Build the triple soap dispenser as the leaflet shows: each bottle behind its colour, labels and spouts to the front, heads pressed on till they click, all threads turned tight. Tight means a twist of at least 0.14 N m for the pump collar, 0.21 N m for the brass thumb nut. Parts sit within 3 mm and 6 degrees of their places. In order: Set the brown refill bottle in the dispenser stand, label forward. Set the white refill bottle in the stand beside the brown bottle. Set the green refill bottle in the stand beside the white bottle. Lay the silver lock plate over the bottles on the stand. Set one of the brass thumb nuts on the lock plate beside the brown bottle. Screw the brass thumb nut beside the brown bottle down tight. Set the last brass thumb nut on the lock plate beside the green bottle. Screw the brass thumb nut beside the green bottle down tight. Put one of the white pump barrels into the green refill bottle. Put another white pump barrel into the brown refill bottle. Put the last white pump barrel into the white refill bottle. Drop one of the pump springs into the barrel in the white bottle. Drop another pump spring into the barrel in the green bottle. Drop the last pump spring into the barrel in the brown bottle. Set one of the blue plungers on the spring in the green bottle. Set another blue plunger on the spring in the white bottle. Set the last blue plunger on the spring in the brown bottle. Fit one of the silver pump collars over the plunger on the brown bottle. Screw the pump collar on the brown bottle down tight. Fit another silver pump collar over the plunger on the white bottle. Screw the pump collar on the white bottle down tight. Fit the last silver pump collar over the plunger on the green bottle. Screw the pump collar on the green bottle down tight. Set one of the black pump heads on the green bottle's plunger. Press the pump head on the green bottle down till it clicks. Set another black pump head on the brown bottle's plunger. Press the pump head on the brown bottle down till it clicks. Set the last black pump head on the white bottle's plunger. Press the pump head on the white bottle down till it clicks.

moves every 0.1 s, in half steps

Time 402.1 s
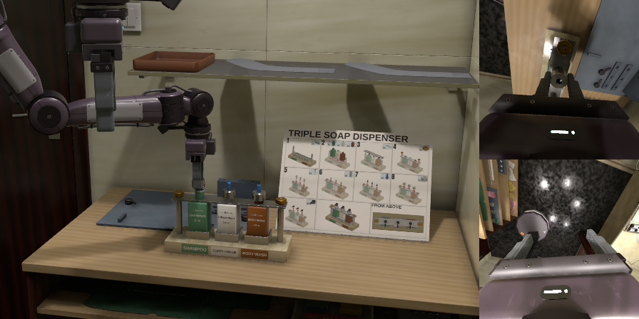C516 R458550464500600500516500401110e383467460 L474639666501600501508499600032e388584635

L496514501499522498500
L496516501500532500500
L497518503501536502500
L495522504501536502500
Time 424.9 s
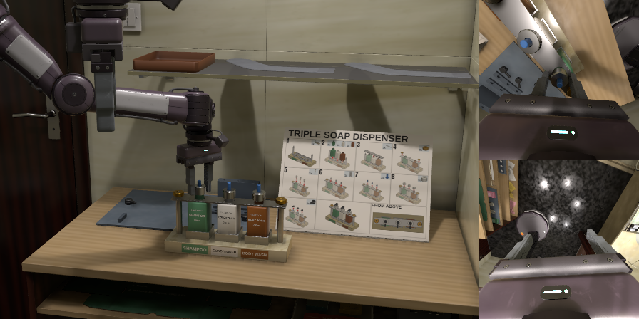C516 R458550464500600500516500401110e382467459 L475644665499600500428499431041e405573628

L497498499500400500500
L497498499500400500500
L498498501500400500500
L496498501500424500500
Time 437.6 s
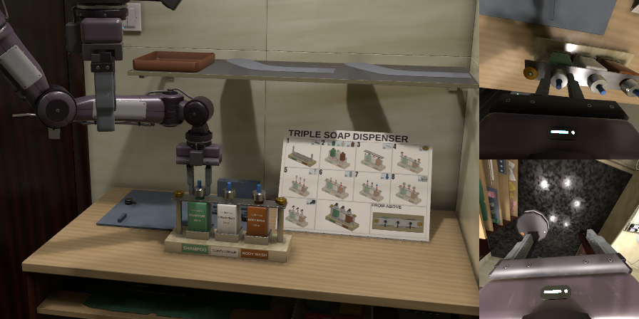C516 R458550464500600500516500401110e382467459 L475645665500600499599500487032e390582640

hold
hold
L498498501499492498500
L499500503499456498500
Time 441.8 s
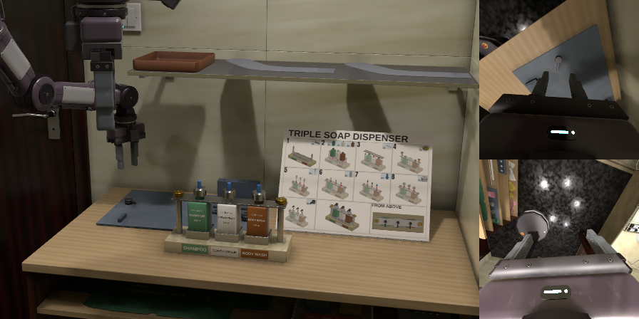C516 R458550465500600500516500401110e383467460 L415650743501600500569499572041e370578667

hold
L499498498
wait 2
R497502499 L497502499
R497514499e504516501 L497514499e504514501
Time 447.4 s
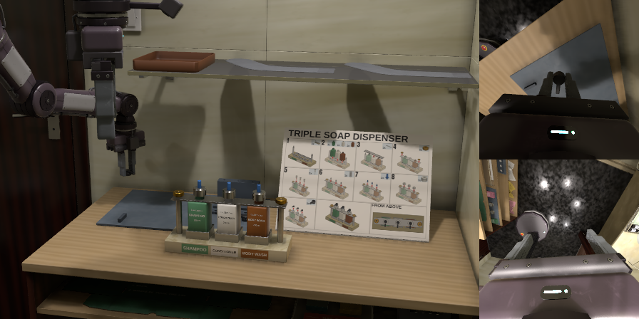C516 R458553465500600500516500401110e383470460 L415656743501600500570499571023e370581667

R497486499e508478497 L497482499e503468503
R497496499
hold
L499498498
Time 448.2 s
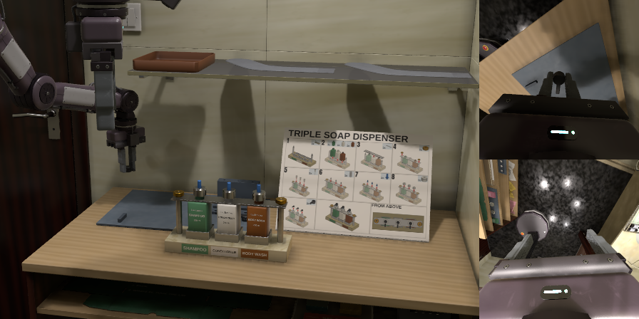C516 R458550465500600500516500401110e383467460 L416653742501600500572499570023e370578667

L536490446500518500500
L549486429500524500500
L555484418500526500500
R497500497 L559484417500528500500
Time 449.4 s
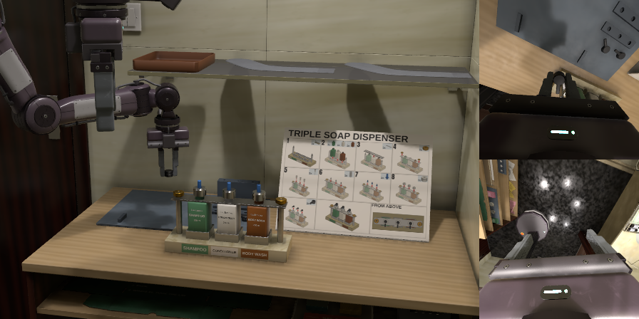C516 R458550464500600500516500401110e383467459 L454640690500600500599500515023e380587642

L558472419500528500500
L556472420498528501500
L555474422497528499500
L550476428499524498500
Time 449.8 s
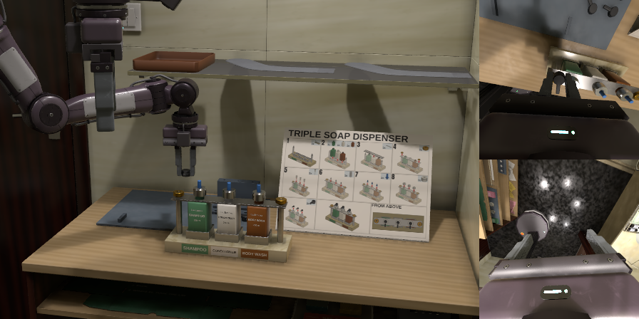C516 R458550464500600500516500401110e383467459 L467634672500600500600500493023e386585637

L540480441499520498500
L529484457500516500500
L513492478
L502496495497502499500
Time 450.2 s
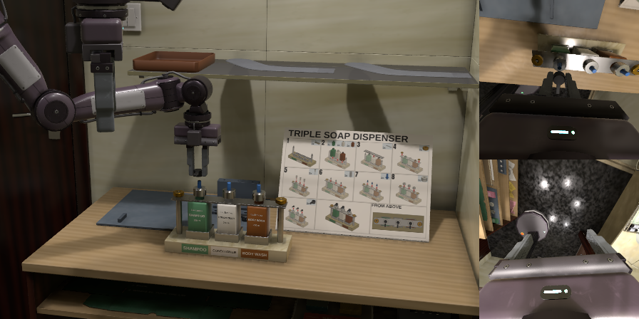C516 R458550464500600500516500401110e383467459 L474631662500600500598500482023e391583635

hold
hold
hold
hold
hold
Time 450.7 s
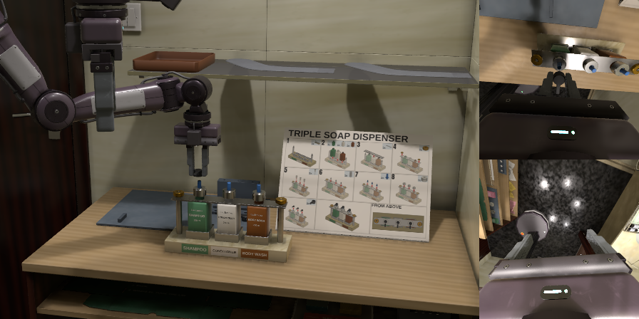C516 R458550464500600500516500401110e383467459 L474631662501600499598499481023e391583634

L497498503
hold
hold
hold
L498510511503502501500
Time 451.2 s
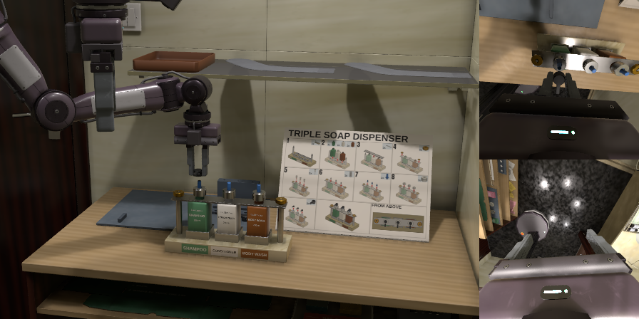C516 R458550464500600500516500401110e383467459 L474631662501600499598499481023e391583634

L501520519
L499520515
L499516509
L497514503
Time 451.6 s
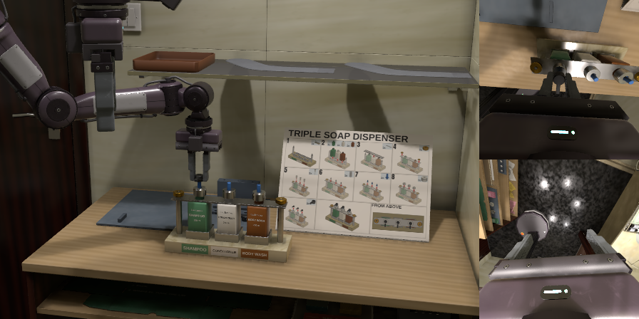C516 R458550464500600500516500401110e383467459 L475636665500600500598500481023e391582638

L498512501
hold
L496502501
L496502501
hold
L496502501500500500510
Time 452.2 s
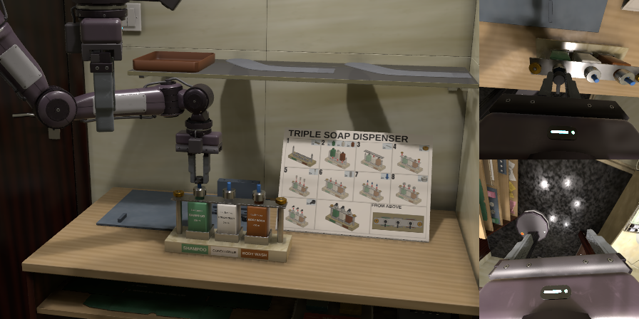C516 R458550464500600500516500401110e383467459 L475637665500600500598500481023e391582638

L496502501500500500509
hold
hold
L496498501
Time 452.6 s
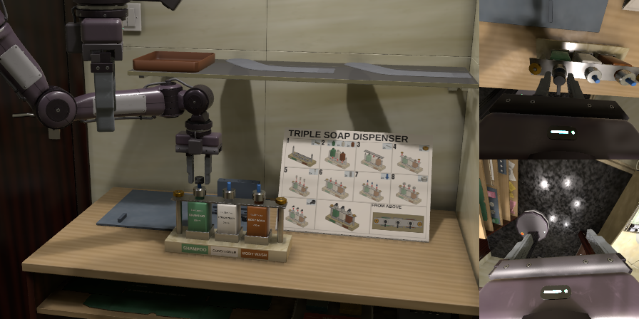C516 R458550464500600500516500401110e383467459 L475637665500600500598500481032e391582638

L498488501
L498478501
L498476501
L497480499497500499500
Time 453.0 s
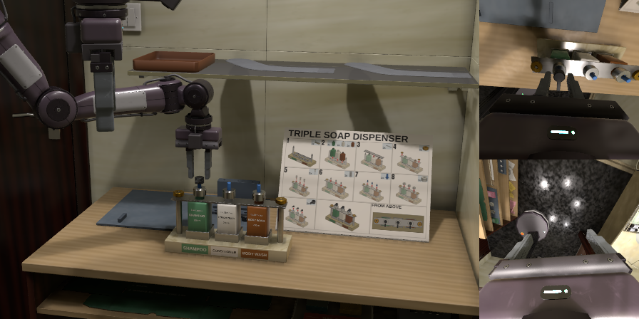C516 R458550464500600500516500401110e383467459 L475633665500600500598500481032e391582637

L498488501
hold
hold
L496498501500500500476
hold
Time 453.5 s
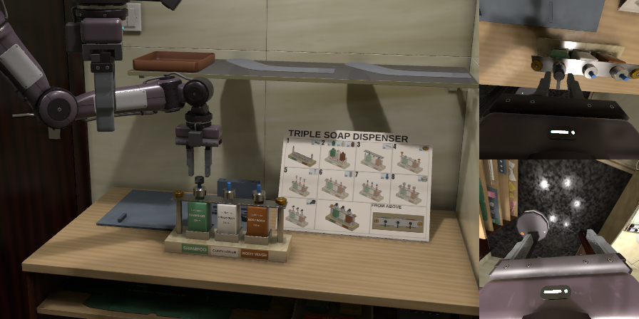C516 R458550464500600500516500401110e383467459 L475632665500600499598499481032e392582637

hold
hold
hold
hold
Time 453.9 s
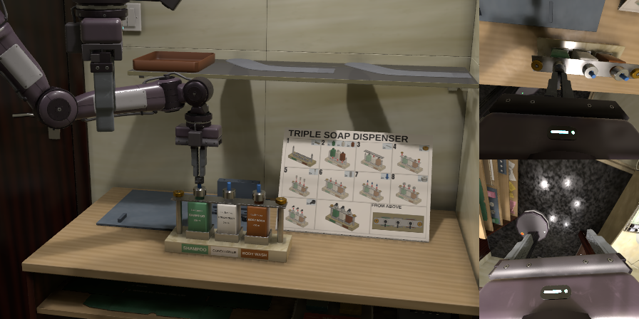C516 R458550464500600500516500401110e383467459 L475632665500600499598499481006e392582637

hold
L498504501
L498508501
hold
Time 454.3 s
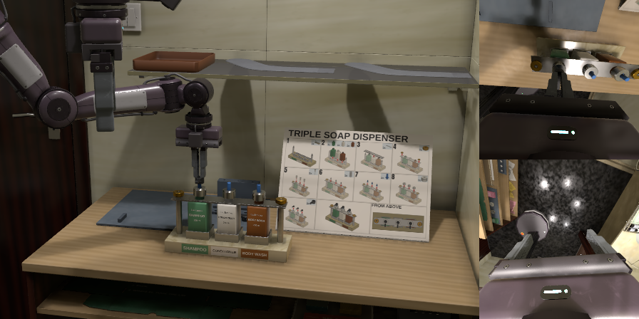C516 R458550464500600500516500401110e383467459 L475633665501600499598499481006e392582637

L496504501
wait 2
L496510501
L496518501
L496526501
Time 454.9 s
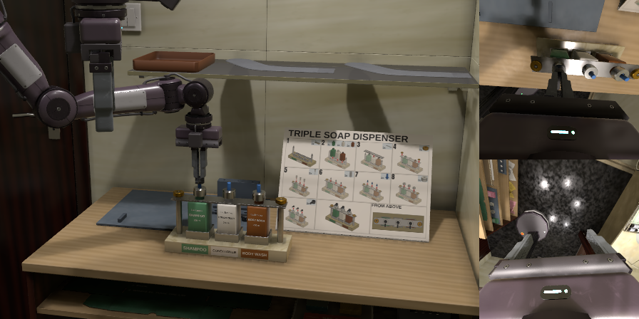C516 R458550464500600500516500401110e383467459 L475633665501600500598499481006e392581638

L494534502
L494534502
hold
L496518501
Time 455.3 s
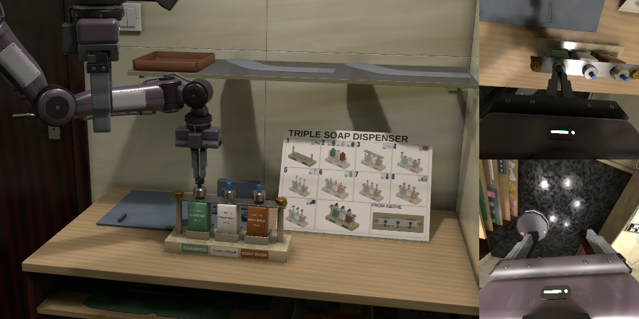C516 R457550463500600500516500401110e383467460 L475633665501600500598499481006e392581638

L496506501
L496502501
hold
hold
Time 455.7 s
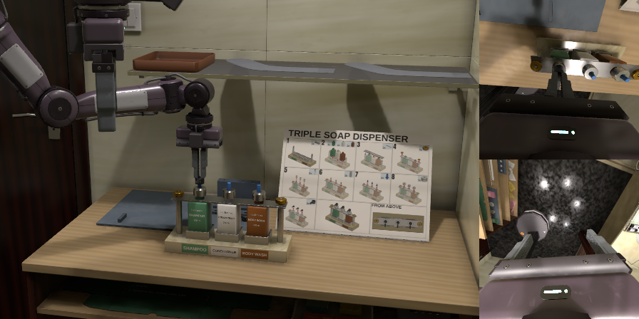C516 R458550464499600500516500401110e383467460 L475633665500600499598500481006e392581637

hold
L495490504
L491478510501500497500
L483474523504494492500
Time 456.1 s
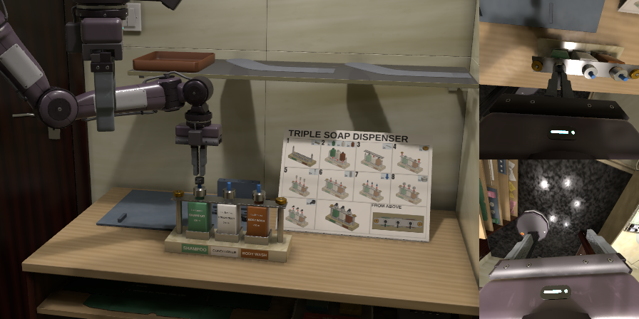C516 R458550464500600500516500401110e383467459 L475631666501600500598499481006e391582637

L470482541507488489500
L458492560508484486500
L451502575508482482500
L452510577510482479500
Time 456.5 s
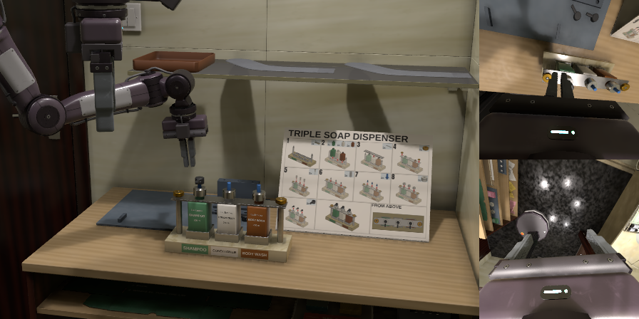C516 R458550464500600500516500401110e382467459 L466629678512599506599489492006e382587637

L457514569508482482500
L467510555505486485500
L476506539505490490500
L486504520
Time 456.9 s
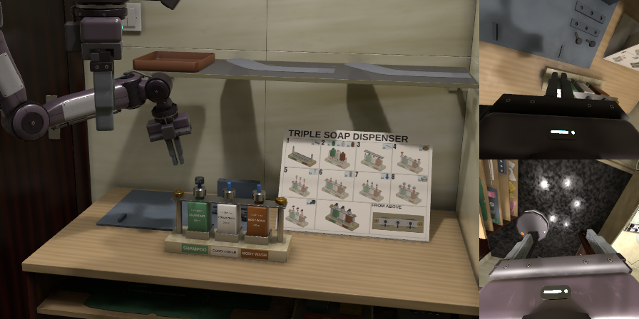C516 R458550464500600500516500401110e383467459 L459631691522597513597478502006e372590640

L493502505501500497500
L497500499
L497498499500500500500
L498498501
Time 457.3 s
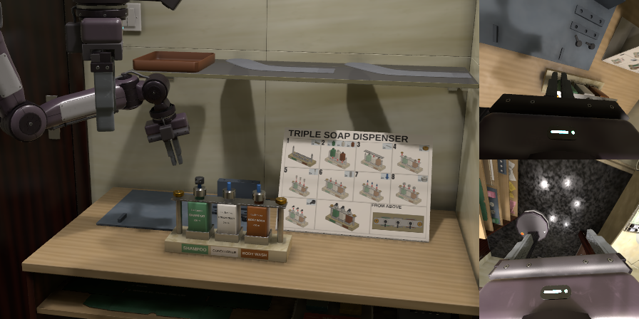C516 R458550464500600500516500401110e383467459 L458632691523596514597477502006e371590640

L489510510498496501500
L467538531495484504500
L433572556492468507500
L399596580488456509500e462496542
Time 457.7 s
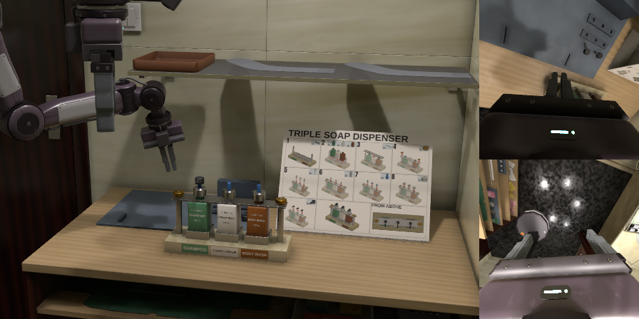C516 R458550464500600500516500401110e383467459 L451640698518598513597480516006e368590643

L370606592484446510500e456490554
L351600593484438508500e453486558
L349584583486438507500e452484556
L367562566488444507500e460482549
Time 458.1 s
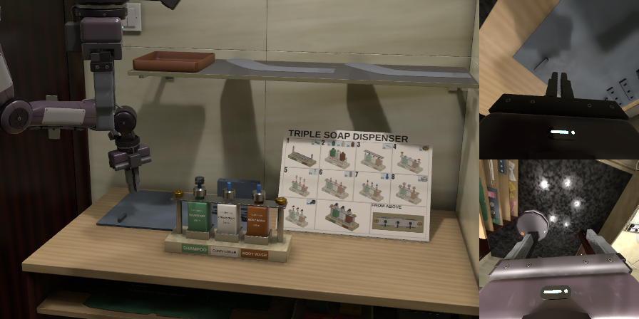C516 R458550465500600500516500401110e383468459 L420662717507600506581491558006e357588655

L394540547491454503500e469482537
L434520529494470502500e481486524
L470508511498488501500
hold
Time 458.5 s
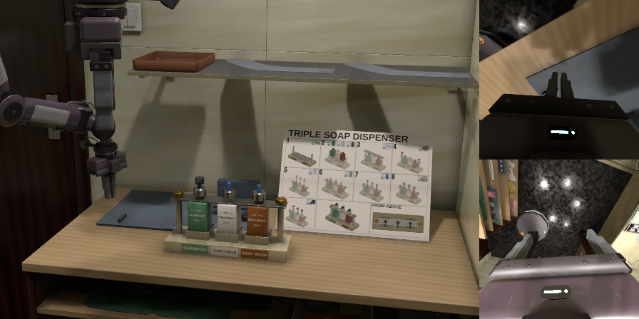C516 R458550465500600500516500401110e383467460 L404669725504600502565496576006e352585660

hold
hold
hold
L497498499
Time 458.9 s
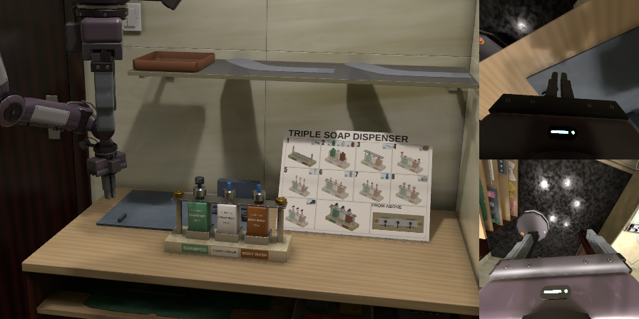C516 R458550464500600500516500401110e383467460 L404669725504600502565495576006e352585660

hold
B504498500
B511496500
B518494500
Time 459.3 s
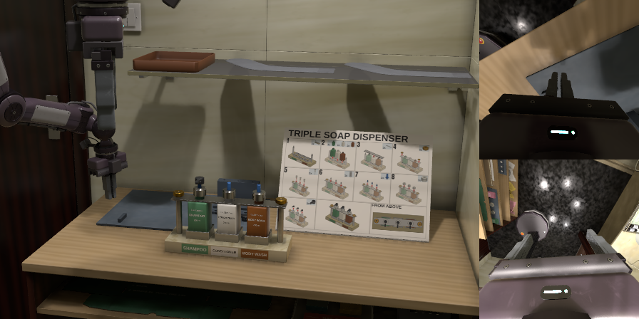C516 R459550464500600500516500401110e385467459 L406669724504600502565495576006e354585659

B525491500
B531489500
B537487500
B541485500
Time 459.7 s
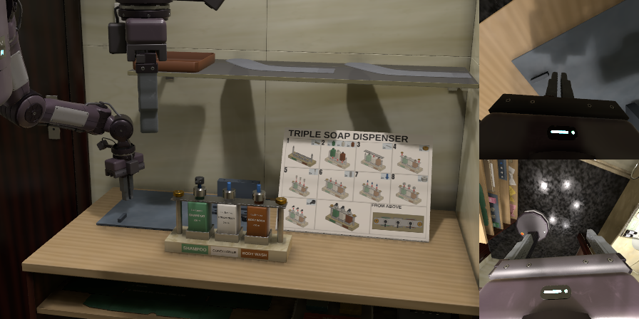C516 R474550462500600500516500401110e400467457 L420669722504600502565495576006e368585657

B545484500
B547483500
B550482499
B551481499
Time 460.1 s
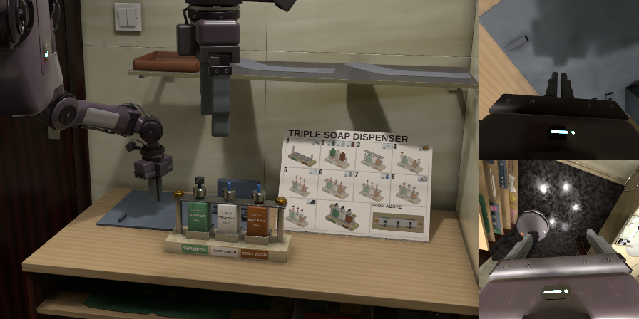C516 R496550457500600500516500401110e421467453 L443669717504600502565495576006e390585653

B552482500
B551482500
B550482500
B547483500
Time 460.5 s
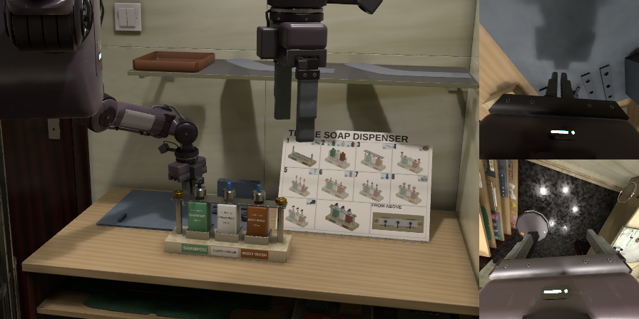C516 R521550453499600500516500401110e445467448 L467669713504600502565496576006e414585648

B544484500
B540486500
B535488500
B530489500
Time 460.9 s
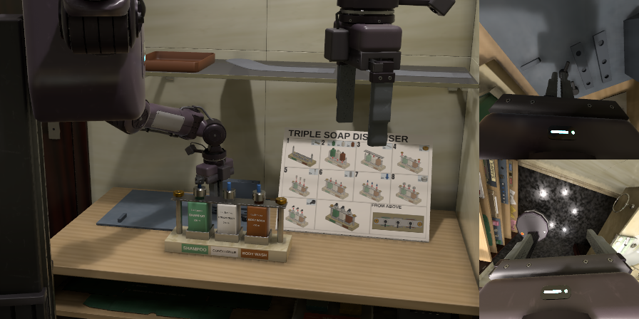C516 R540550449499600500516500401110e464467444 L486668709504600503565495576006e433585645

B524491500
B517494500
B511496500
hold
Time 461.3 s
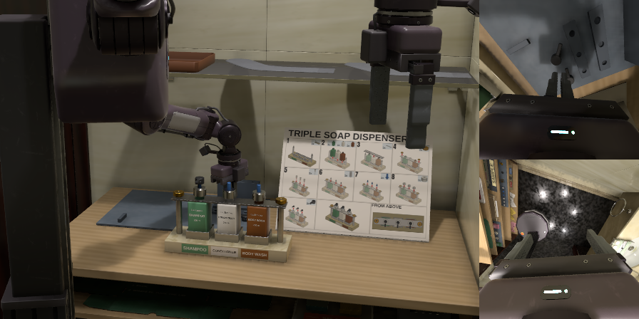C516 R548550447499600500516500401110e472467443 L495669708504600503565495576006e442585643

hold
hold
hold
hold
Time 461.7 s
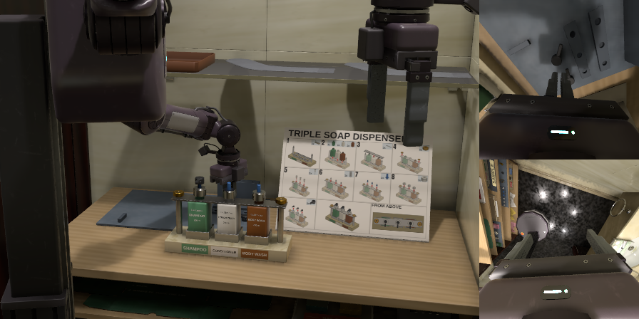C516 R547550448500600500516500401110e473467443 L494669708504600502565495576006e442585643

hold
hold
hold
hold
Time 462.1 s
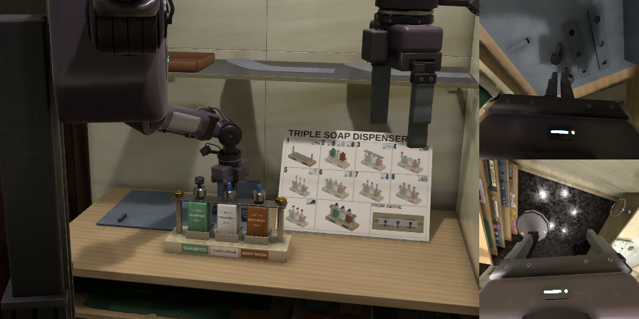C516 R548550448499600500516500401110e473467443 L495669708504600503565495576006e442585643

hold
L496500499499498503533
L492502501498496505500
L477512508498496505500
